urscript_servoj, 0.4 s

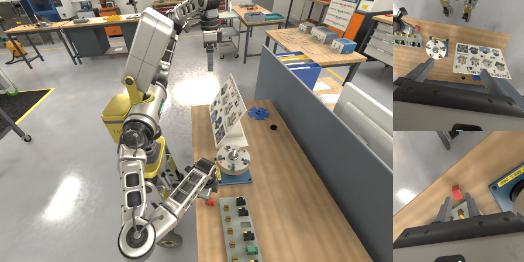R joints 62 75 -77 134 -104 81 -102, 306 -255 958, 2 7 -100, 32 95 7, 33. L joints 157 20 -113 79 150 -107 55, 329 90 1393, 0 0 -100, 0 100 0, 110. Torso joints 484. Base. Camera 325 -647 1688, -8 74 -67, 100 4 -7
servoj([1.0889, 1.3041, -1.3474, 2.3368, -1.8093, 1.4168, -1.7879]) # right
rq_move(179) # right
servoj([2.7481, 0.3449, -1.9779, 1.3780, 2.6207, -1.8730, 0.9639]) # left
rq_move(0) # left
set_torso([0.484])
set_base([0.000, 0.000, 0.0000])

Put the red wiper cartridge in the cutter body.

servoj([1.0872, 1.2477, -1.3684, 2.3268, -1.8589, 1.4813, -1.8186]) # right
set_base([0.000, 0.000, 0.0002])
